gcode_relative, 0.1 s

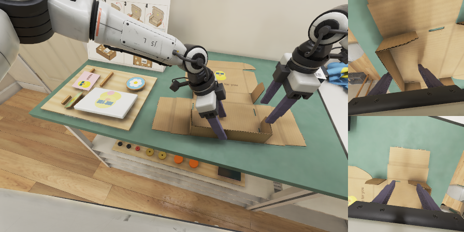R 509 -248 849, 0 0 -100, -100 1 0, 75. L 451 -105 812, -6 -50 -87, 100 -4 -5, 85. Base. Head 9 53. Camera 143 12 1232, 60 10 -79, 16 -99 0

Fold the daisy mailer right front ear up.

T1 G91 G1 X1.5 Y-0.7 Z3.4
T2 G91 G1 X1.6 Y0.6 Z-5.3
